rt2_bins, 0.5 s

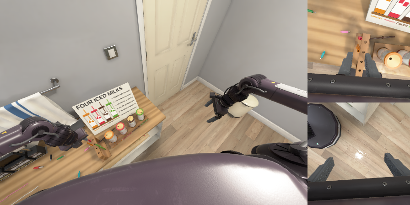R 386 -419 250, 9 25 -96, 94 -34 0, 110. L 356 364 217, 18 12 -98, 56 -83 0, 26. Base. Camera 125 -13 832, 57 -10 -82, -18 -98 0

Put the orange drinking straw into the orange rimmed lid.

0 128 128 128 128 128 128 0 131 130 110 128 128 130 195 128 128 128
